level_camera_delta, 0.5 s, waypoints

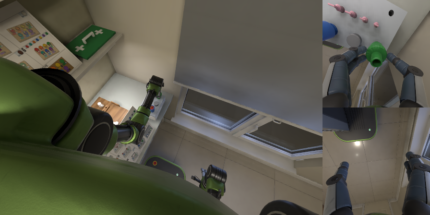R 250 922 -48, 5 99 10, 42 -11 90, 126, tips 0 -75 146, 12 74 147, -12 74 147. L -22 839 576, 0 100 0, 11 0 99, 46, tips 0 33 145, 12 -30 147, -12 -30 146. Base. Head 25 62. Camera 991, 0 88 47, 100 0 0

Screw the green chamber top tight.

R500500500i500500500m500500500 L501500501500384500502t500501500i500498500m500499500 B500500500 E500500
